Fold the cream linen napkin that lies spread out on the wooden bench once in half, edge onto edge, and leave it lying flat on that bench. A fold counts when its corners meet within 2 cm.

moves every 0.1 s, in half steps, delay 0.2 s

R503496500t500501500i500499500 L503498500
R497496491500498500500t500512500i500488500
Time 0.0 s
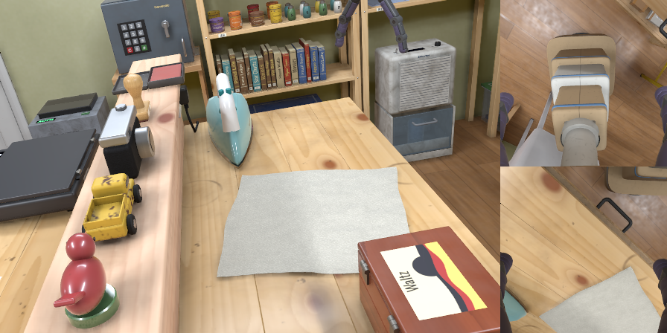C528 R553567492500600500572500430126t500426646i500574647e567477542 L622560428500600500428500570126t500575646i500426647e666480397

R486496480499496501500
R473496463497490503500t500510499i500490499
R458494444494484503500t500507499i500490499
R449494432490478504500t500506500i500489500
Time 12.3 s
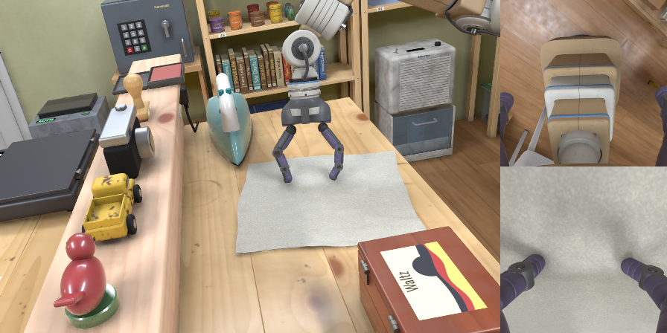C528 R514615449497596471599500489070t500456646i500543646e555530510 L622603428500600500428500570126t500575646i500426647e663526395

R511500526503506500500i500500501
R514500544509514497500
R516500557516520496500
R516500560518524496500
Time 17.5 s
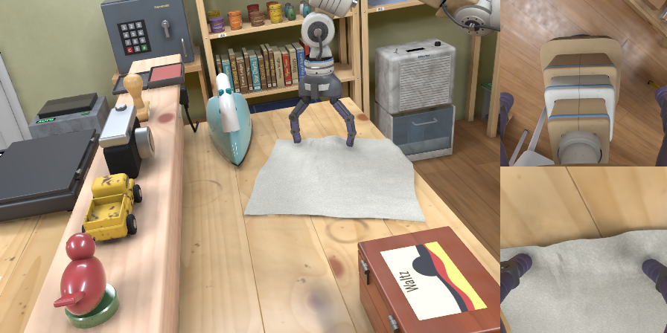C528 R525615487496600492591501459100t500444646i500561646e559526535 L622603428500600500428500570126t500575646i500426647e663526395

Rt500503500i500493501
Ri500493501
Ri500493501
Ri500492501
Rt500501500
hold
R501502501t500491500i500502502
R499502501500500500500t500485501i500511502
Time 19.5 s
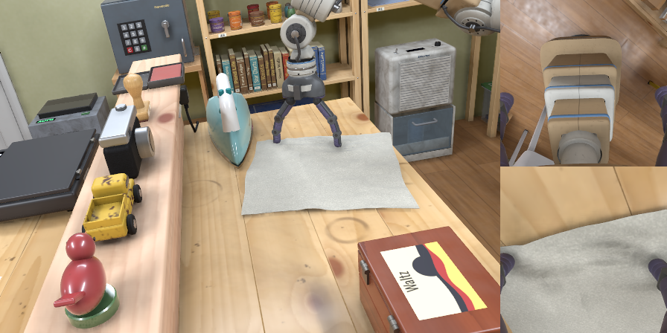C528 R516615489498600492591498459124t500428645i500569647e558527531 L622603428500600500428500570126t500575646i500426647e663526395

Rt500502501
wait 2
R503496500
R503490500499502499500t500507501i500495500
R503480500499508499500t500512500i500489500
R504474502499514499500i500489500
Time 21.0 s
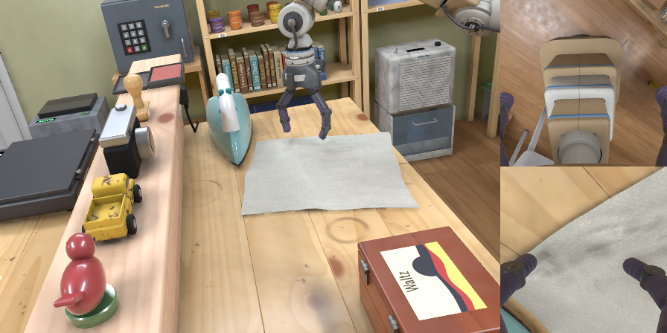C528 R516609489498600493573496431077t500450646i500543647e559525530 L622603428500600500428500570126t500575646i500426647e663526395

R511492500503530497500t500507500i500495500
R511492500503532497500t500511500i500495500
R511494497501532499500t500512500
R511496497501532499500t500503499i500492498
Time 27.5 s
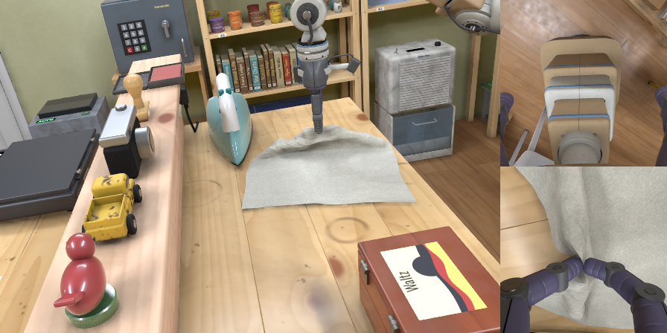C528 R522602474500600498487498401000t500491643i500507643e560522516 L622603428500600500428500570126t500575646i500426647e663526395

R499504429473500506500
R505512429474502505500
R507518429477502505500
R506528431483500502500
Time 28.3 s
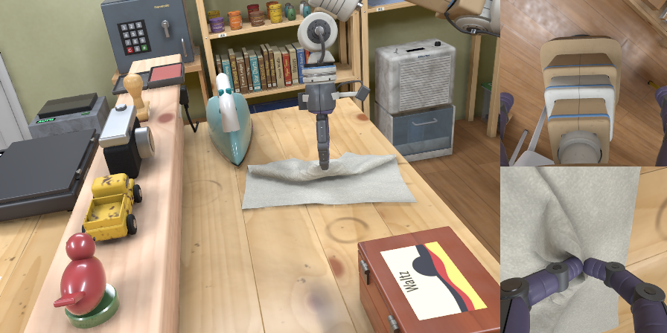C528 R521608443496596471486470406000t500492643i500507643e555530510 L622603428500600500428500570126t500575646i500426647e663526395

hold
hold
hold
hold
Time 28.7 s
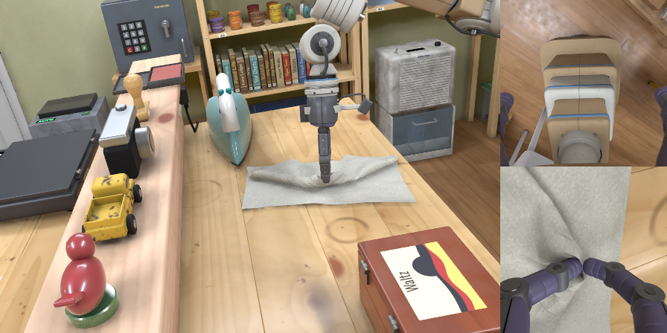C528 R521611440495595470486469406000t500492643i500507643e555532508 L622603428500600500428500570126t500575646i500426647e663526395

hold
R500496497
R497496494
R497496494
R500498497
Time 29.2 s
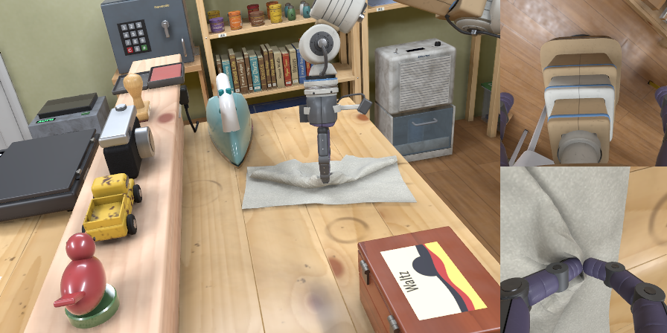C528 R520611439495595469486469406000t500492643i500507643e555532507 L622603428500600500428500570126t500575646i500426647e663526395

R501496499t500516492i500476486
Rt500500499i500497498
R503496500t500488503i500513503
Rt500486503i500516504
Rt500487503i500516504
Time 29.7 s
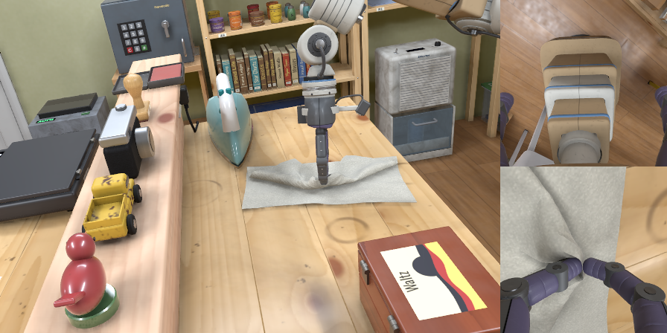C528 R519611438495595470486469406000t500491643i500507643e555532506 L622603428500600500428500570126t500575646i500426647e663526395

Rt500495501i500508502
Ri500502500
Rt500501500
hold
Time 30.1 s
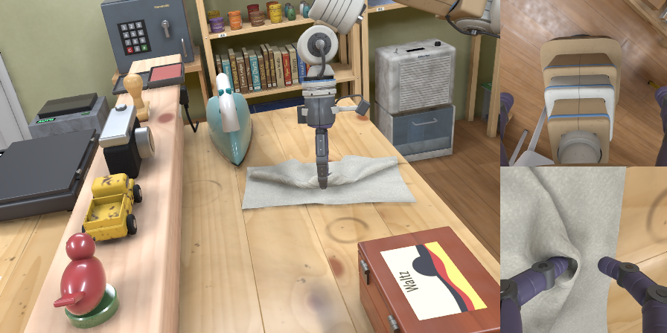C528 R519611438495595470486469406028t500477646i500522647e555532506 L622603428500600500428500570126t500575646i500426647e663526395

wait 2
R504494502
R504484504
R503474506500502497500
R503470509497510489500
R503470509493518479500t500506500i500495500
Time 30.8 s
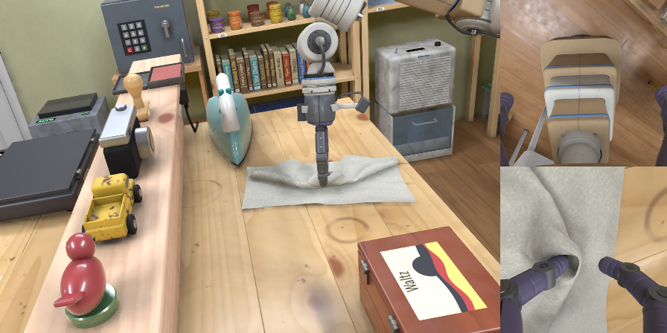C528 R520609439495595469486469406027t500478646i500522646e555532506 L622603428500600500428500570126t500575646i500426647e663526395

R501474510491522473500
R501482513492522472500t500506500
R501488516492520469500t500506500i500495500
R501490516494518467500t500506500i500495500
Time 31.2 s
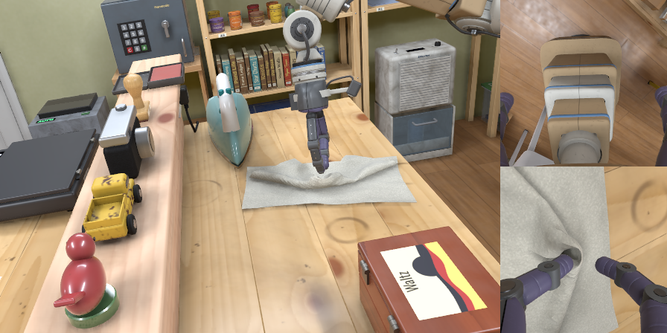C528 R519604441506593465469468410018t500483646i500518646e555531508 L622603428500600500428500570126t500575646i500426647e663526395

R502494517494518467500i500495500
R502498517495518469500i500495500
R501500521496518470500t500504498i500495498e493522490
R502502523498516469500t500509496i500488495e493520493
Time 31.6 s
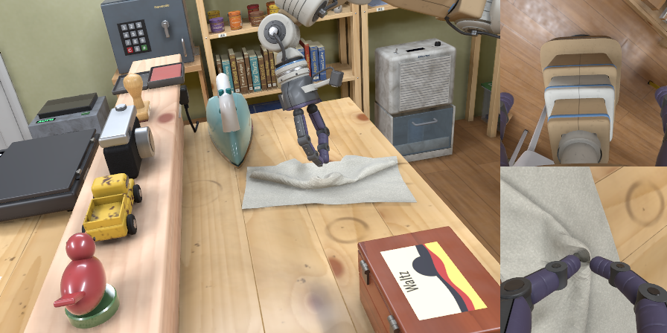C528 R519603444522588458450474418007t500489646i500513647e553535507 L622603428500600500428500570126t500575646i500426647e663526395

R505502520499514476500t500499500i500499500
R507500516502510487500t500497502
R504498510
hold
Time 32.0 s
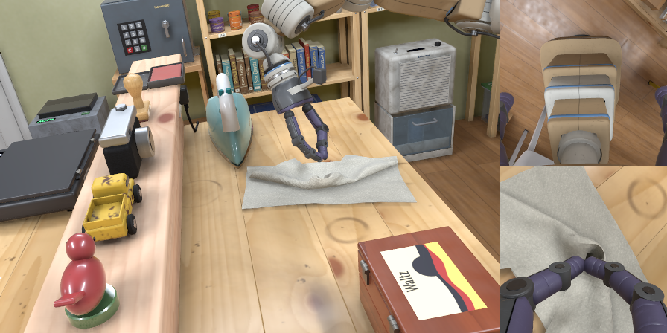C528 R519603448534582454436484424000t500492645i500508645e552538507 L622603428500600500428500570126t500575646i500426647e663525395

R504498502500500500500
hold
hold
hold
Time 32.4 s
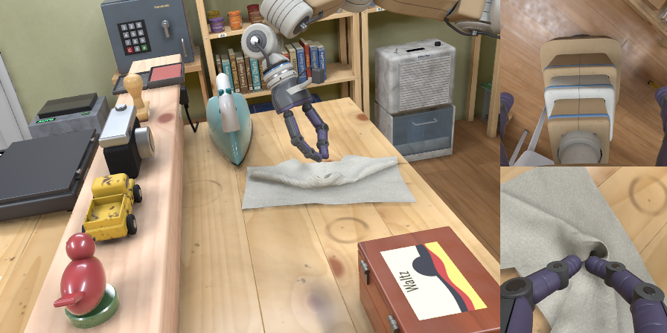C528 R519604449534582454435485425003t500490646i500509646e552538508 L622603428500600500428500570126t500575646i500426647e663526395

R506496500
hold
R506498500
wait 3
R510496504497492506500t500491500i500509501
R514496509495480515500
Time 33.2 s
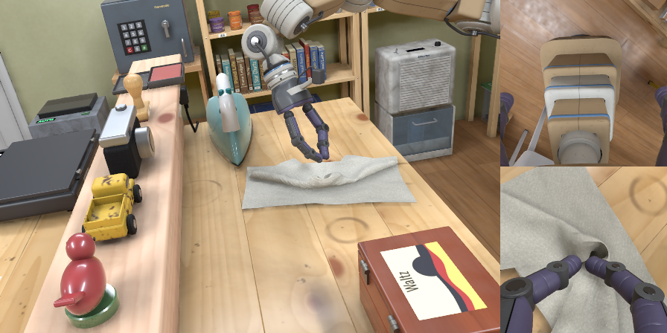C528 R520604449534582454435485425003t500490646i500509646e552539508 L622603428500600500428500570126t500575646i500426647e663526395

R515498513497468525500
R518498513498458535500i500503500
R518496510500454541500
R517496509503454538500
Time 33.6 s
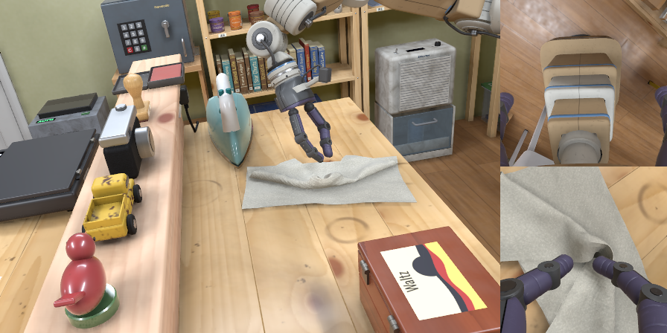C528 R521604450532584457448477418019t500482647i500517647e552536511 L622603428500600500428500570126t500575646i500426647e663526395

R515496510506452538500
R514496509509452536500
R517496509510452534500
R517498509512452533500
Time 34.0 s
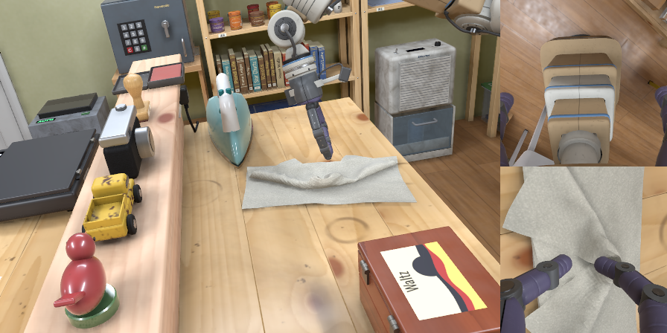C528 R524604453519592467488469406020t500481646i500518647e556528514 L622603428500600500428500570126t500575646i500426647e663526395

R515500510513450531500e513484485
R515502507515446530500e505496485
R515508507515446524500e498506486
R513514507514450520500e493512487
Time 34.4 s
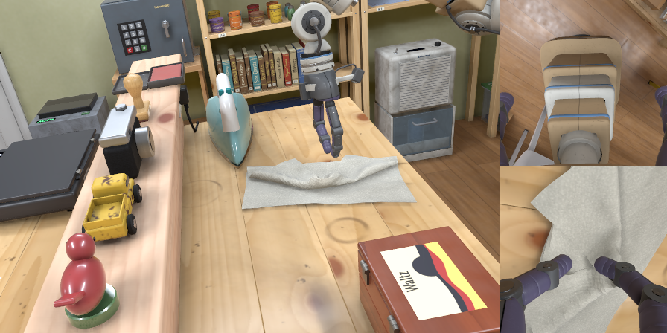C528 R526605455505598480530479407020t500481646i500518647e560522513 L622603428500600500428500570126t500575646i500426647e663526395

R510518504508468512500e489518494
R506516503e489518497
R504508502500498500500
R503502500
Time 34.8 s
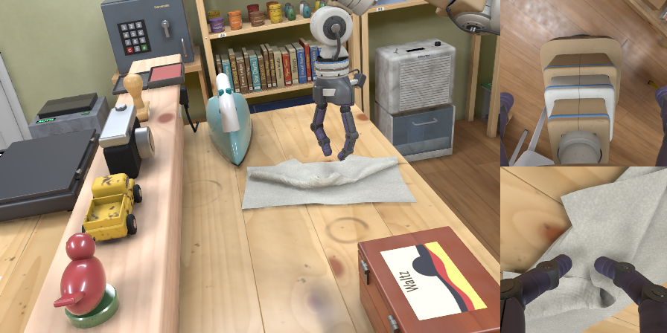C528 R528608457496599489562494422020t500481646i500518647e559524511 L622603428500600500428500570126t500575646i500426647e663526395

hold
hold
hold
hold
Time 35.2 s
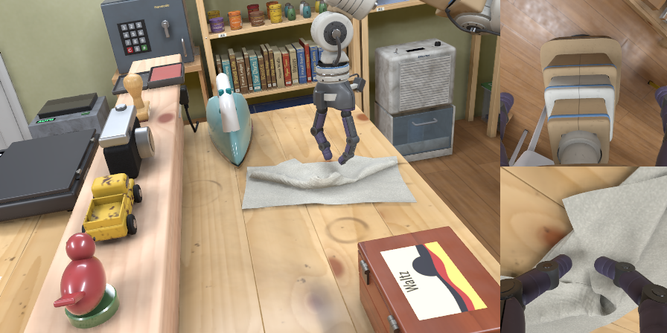C528 R528610457496599489562494422020t500481646i500518647e558525512 L622603428500600500428500570126t500575646i500426647e663526395

R503496500
hold
R503496500
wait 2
R503506500
R503516500
R503516500
R504510502
R504504502
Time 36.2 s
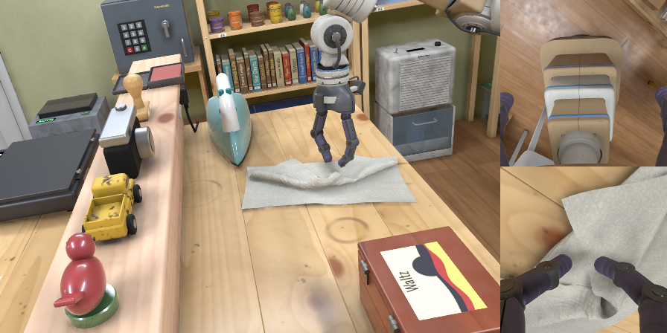C528 R527612457496599489563494422020t500481646i500518647e557526511 L622603428500600500428500570126t500575646i500426647e663526395

R503502500
hold
R503498500
hold
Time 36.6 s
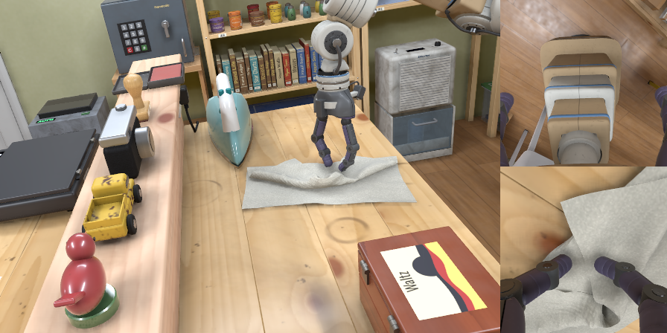C528 R528614457496599489563494422020t500481646i500518647e557527511 L622603428500600500428500570126t500575646i500426647e663526395

hold
R503498500501500501500
R503500500503500503500
R503502500t500500499
hold
R504500499t500488500i500511500
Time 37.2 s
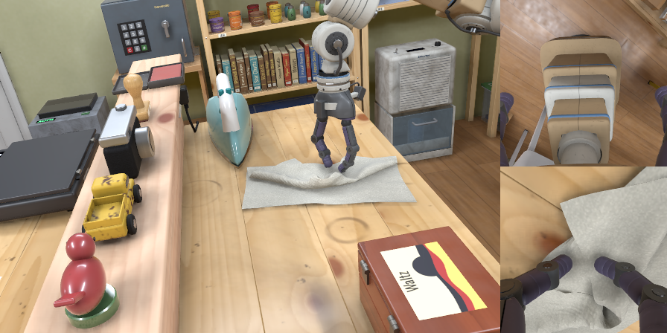C528 R527614457495599490563495422020t500482646i500518647e557527511 L622603428500600500428500570126t500575646i500426647e663526395

R506498497t500472500i500523500
R507498496501500501500t500462499i500528500
R507500496t500466497
R507500496t500477496
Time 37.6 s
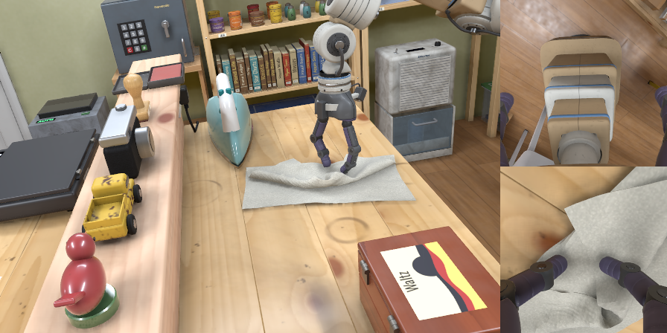C528 R528614456495599490563496422038t500472646i500527647e557527510 L622603428500600500428500570126t500575646i500426647e663526395

R507498496t500493498
R509498495t500509502
R509498495501500501500t500514504i500502500
R507500496t500510503i500499500
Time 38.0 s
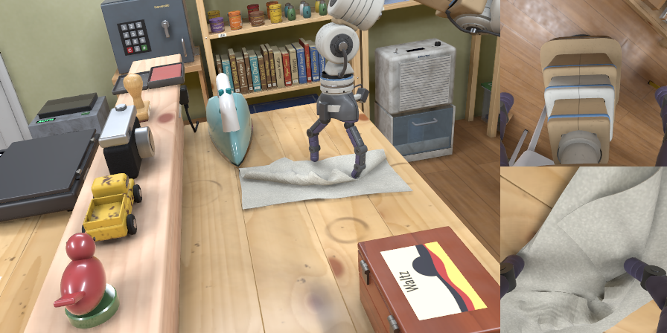C528 R528615455494599491562496422092t500437642i500546647e557527509 L622603428500600500428500570126t500575646i500426647e663526395

R507500496t500511501i500491499
R507502496t500517500i500479498
R507502496t500524498i500469494
R507500496i500477495
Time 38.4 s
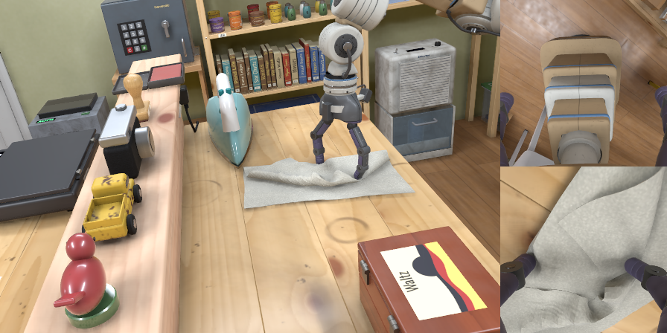C528 R529614454493599492562498422079t500449646i500545647e558526508 L622603428500600500428500570126t500575646i500426647e663526395

R507500496t500515498i500487497
R509498495500500500500t500508500i500496501
R509498495t500504501i500501503
R507498496
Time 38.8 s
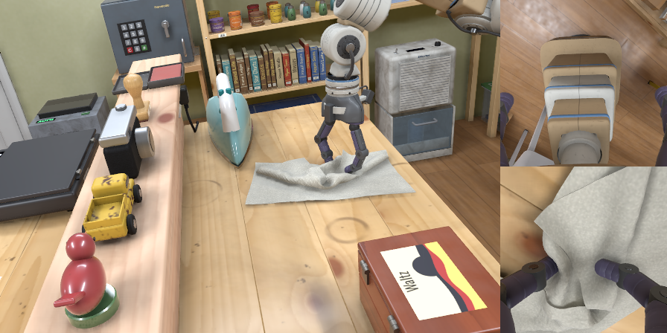C528 R530615453493599492563498422030t500471644i500518642e558526507 L622603428500600500428500570126t500575646i500426647e663526395

R506500494
R506500494i500501501
R507500496t500500501i500502501
R507500496
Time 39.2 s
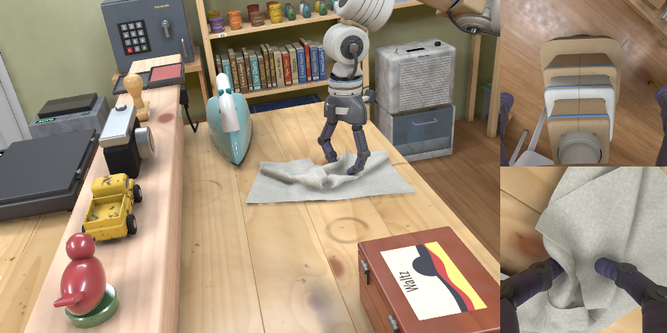C528 R531615452493599492562498422025t500476644i500518645e558526506 L622603428500600500428500570126t500575646i500426647e663526395

R509500495t500499501i500502501
hold
R506500497
hold
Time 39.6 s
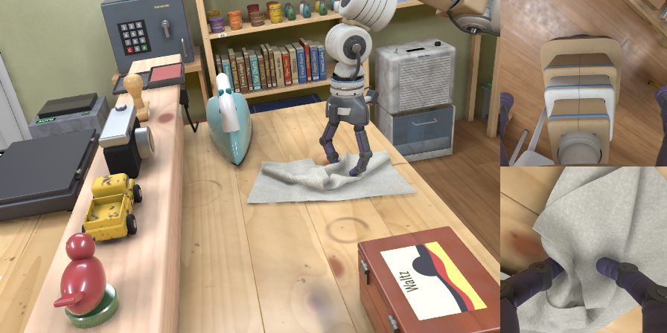C528 R532615451493599492563498422028t500475645i500519646e558526505 L622603428500600500428500570126t500575646i500426647e663526395

Ri500501500
hold
R503502500500500500500i500502500e489520500
R501502501503500503500t500499501i500504501e487524498
Rt500495501i500509501e493516496
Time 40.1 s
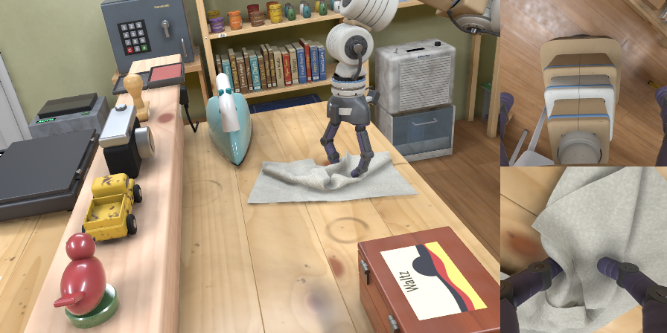C528 R532615451493599492563498422029t500474645i500520646e558526505 L622603428500600500428500570126t500575646i500426647e663526395

R500502503t500493501i500510501
Rt500490501i500514501
R500502506t500490500i500513501
Rt500489500i500515501
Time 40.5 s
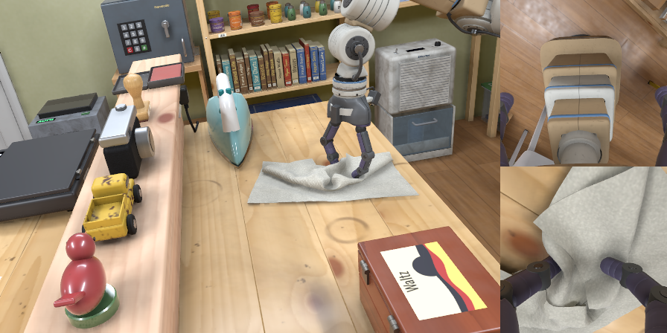C528 R532615451492599493563500422036t500472646i500524646e557529505 L622603428500600500428500570126t500575646i500426647e663526395

R501502504t500491500i500513501
R501502504t500491500i500515500
Ri500514500
R501502504t500493500i500515500
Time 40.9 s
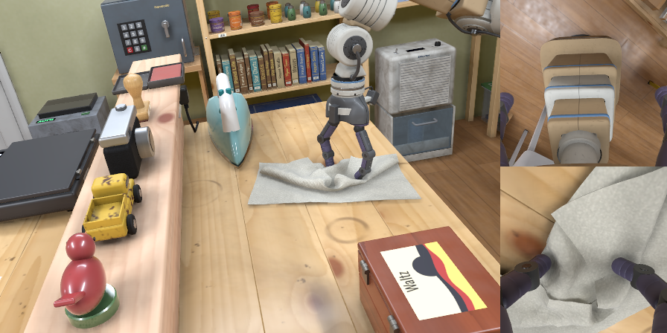C528 R531615452492599493563500422058t500461646i500535646e557529505 L622603428500600500428500570126t500575646i500426647e663526395

hold
R501500504t500493499i500511500
R500500503
R500500503t500497500i500509500
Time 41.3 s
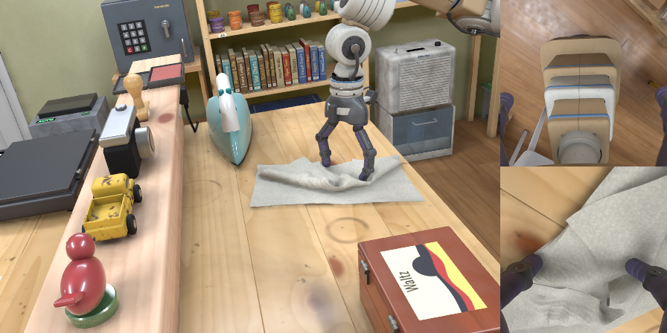C528 R531615452492599493563500422077t500454646i500547646e557529506 L622603428500600500428500570126t500575646i500426647e663526395

R501500504t500501501i500505501
Rt500500501i500506500
R503500503i500503501
R503494503t500497500i500503500
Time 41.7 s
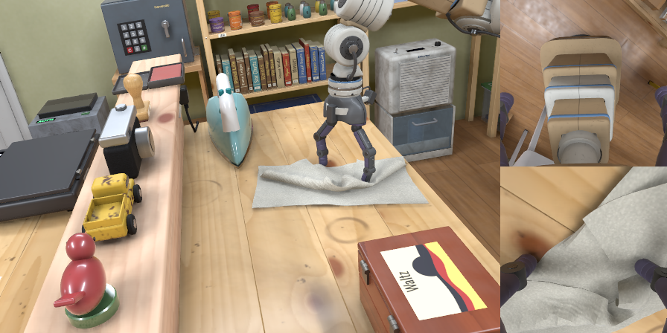C528 R530615453492599493563499422091t500449646i500556646e556529506 L622603428500600500428500570126t500575646i500426647e663526395

R503484503t500499500i500500501
R501472501i500501500
R503458500t500499500i500498500
R503456500t500497500i500496500
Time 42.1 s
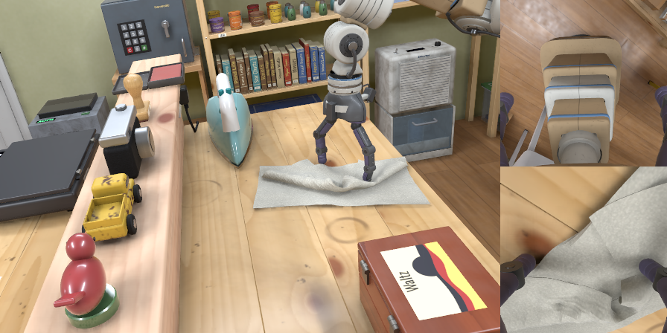C528 R530613453492599493563500422096t500447646i500560646e557528507 L622603428500600500428500570126t500575646i500426647e663526395

R503462500i500496500e504492496
R504474502e500500494
Ri500498500
hold
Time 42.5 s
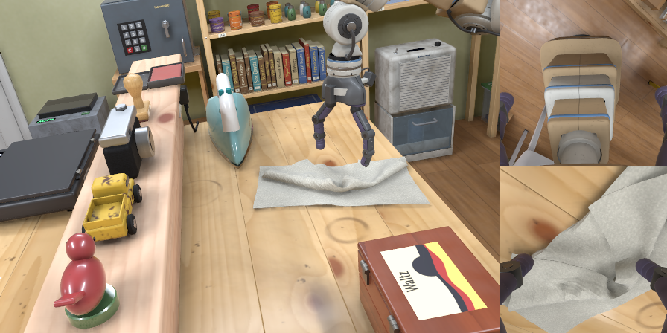C528 R530605453492599493563500422095t500445646i500556646e559525507 L622603428500600500428500570126t500575646i500426647e663525395

hold
Rt500511500i500488500
R506498500i500487500
R507500499500496500500t500510500i500487500
R509500497500494500500t500505500i500487500
